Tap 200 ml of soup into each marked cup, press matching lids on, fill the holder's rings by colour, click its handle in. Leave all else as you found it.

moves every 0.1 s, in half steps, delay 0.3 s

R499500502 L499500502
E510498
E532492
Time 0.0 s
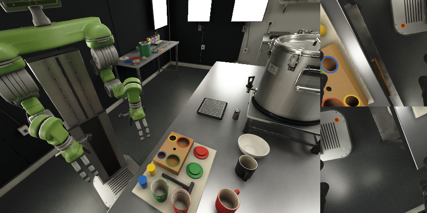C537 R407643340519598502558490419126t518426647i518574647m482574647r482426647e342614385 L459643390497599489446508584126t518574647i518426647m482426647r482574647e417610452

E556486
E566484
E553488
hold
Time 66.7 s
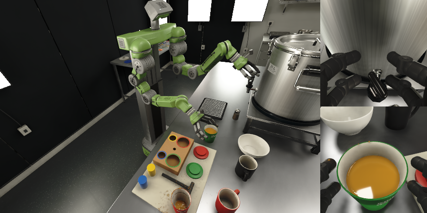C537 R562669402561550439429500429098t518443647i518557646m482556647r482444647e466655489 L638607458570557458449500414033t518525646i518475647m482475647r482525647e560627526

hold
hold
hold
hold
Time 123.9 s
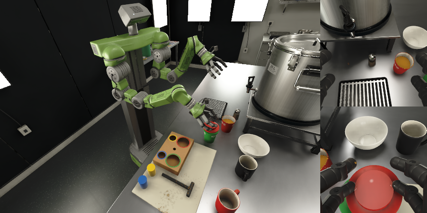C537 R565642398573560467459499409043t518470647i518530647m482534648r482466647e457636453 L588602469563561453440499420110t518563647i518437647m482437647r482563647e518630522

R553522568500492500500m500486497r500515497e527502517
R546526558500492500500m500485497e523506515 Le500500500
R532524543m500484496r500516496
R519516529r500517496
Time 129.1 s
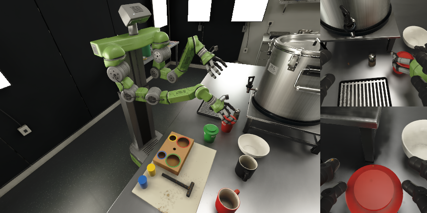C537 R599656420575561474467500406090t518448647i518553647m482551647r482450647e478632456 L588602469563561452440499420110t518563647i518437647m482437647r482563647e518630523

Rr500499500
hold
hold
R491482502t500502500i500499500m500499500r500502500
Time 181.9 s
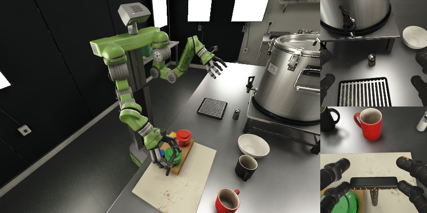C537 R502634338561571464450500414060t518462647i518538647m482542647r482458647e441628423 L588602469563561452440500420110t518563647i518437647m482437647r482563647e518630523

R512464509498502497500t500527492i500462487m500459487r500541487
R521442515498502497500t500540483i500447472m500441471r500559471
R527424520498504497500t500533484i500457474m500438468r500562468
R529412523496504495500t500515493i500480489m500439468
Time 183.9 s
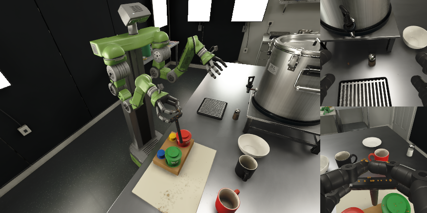C537 R506615381560532427423500436002t518486640i518504638m482540646r482460646e432652463 L588602469563561452440499420110t518563647i518437647m482437647r482563647e517630523

R494542505t500528485i500465476m500438467r500562467
R498522501t500524487i500469479
Rt500511495i500486492r500561468
Rt501505498i500493498m500445475r500555475
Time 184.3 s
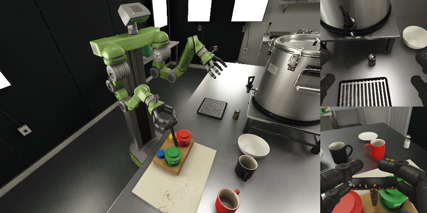C537 R502628383559530425422499438000t518490638i518501635m482539646r482461646e423658472 L588602469563561452440499420110t518563647i518437647m482437647r482563647e517630523

Rt501499501i500501502m500452482r500547482
Rt500493503i500509505m500461489r500539489
R498498501t500487505i500517507m500471494r500529494
Rt500483505i500523508m500481497r500519497
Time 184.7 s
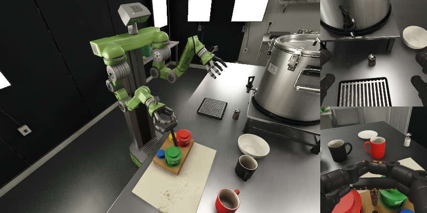C537 R502629383559530425422499438000t519489639i518501636m482539646r482461646e422658473 L588602469563561452440499420110t518563647i518437647m482437647r482563647e517630523

Rt500504498i500495497m500457486r500543486
Rt500526486i500467478m500439468r500561468
Rt500528486i500464476m500438467r500562468
Rt500515492i500480487r500561468
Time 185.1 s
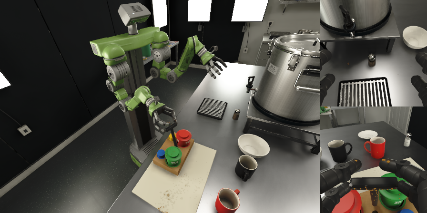C537 R502629383559530425422499438025t518476643i518518643m482540647r482460646e423658473 L588602469563561452440499420110t518563647i518437647m482437647r482563647e517630523

Rt500507498i500491496m500443473r500557473
Rt500501500i500498501m500450480r500550480
Rt500494503i500506504m500458487r500541487
Rt500488504i500514506m500468492r500532492
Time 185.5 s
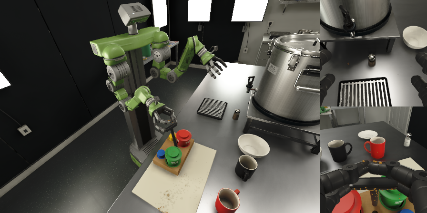C537 R502629383559530425422499438000t518491638i518501635m482539646r482461646e423658473 L588602469563561452440499420110t518563647i518437647m482437647r482563647e517630523

Rt500486505i500518507m500474495r500525495
Rt500506497i500493496m500452482r500548482
Rt500524487i500471480m500438467r500562468
Ri500469479
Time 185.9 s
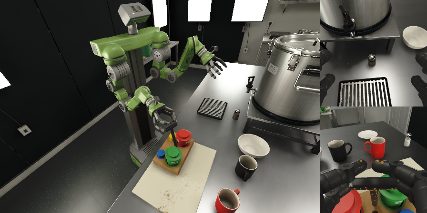C537 R502629383559530425422499438017t518479643i518512641m482540646r482460646e423658473 L588602469563561452440499420110t518563647i518437647m482437647r482563647e517630523

Rt500511495i500484491m500439469r500560469
R497502502t500503499i500494498m500446476r500554477
R493510510t500497502i500502503m500454484r500546484
R487514517t500492503i500510505m500463489r500537489
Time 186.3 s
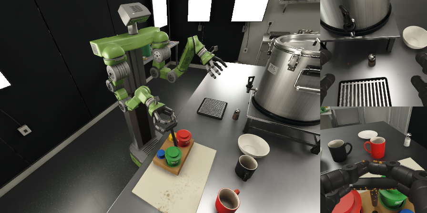C537 R502629383559530425422499438000t518491638i518501635m482539646r482461646e423658473 L588602469563561452440499420110t518563647i518437647m482437647r482563647e517630523

R486512518t500486504i500518507m500473494r500527494
R486508515t500496501i500506502m500462489r500537489
R489508513t500516492i500480486m500443473r500557473
R496504505504500502500t500525488i500469479m500438468r500561468e502504499
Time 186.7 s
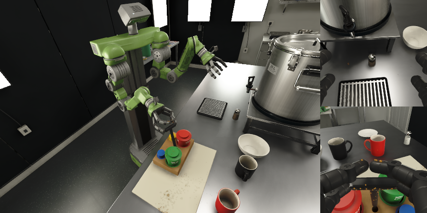C537 R500632385559530425422499438010t518482641i518509640m482540646r482460646e419658476 L588602469563561452440499420110t518563647i518437647m482437647r482563647e517630523

R513500483516500511500t500518491i500477485r500561468e544496458
R530496460525500521500t500507497i500491496m500443473r500557473
R539496452531500525500t500501500i500498501m500450480r500550481
R534498458528500521500t500494502i500506504m500458486r500541487
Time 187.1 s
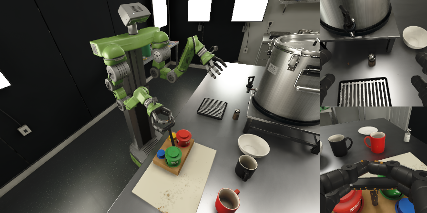C537 R500633386558536427422500438000t518490638i518500634m482539646r482461646e421659474 L588602469563561452440499420110t518563647i518437647m482437647r482563647e517630523

R516496478517500513500t500489504i500514506m500468492r500532492
R502496496t500486505i500519507m500474495r500525495
Rt500506498i500493496m500452482r500548482
Rt500523487i500471480m500438467r500562468
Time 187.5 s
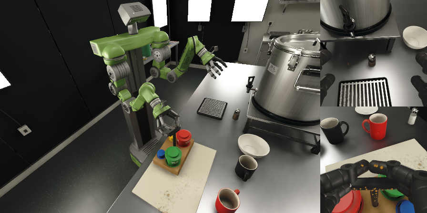C537 R507634377551557435422499438005t518485640i518506638m482540646r482460646e436651459 L588602469563561453440500420110t518563647i518437647m482437647r482563647e517630523

Rt500524487i500469479
Rt500511494i500485491m500439468r500560469
R499502498t500503499i500495499m500446477r500554477
R499502498t500497502i500503503m500454484r500546484
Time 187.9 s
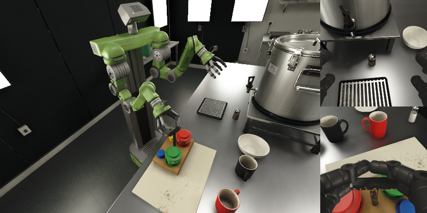C537 R507633377551557436422500438000t518491637i518500634m482539646r482461646e436650458 L588602469563561452440499420110t518563647i518437647m482437647r482563647e517630523

Rt500491504i500510506m500463490r500537490
Rt500486505i500518507m500473494r500527494
Rt500496501i500506502m500462489r500537489
Rt500517491i500479486m500443473r500557473
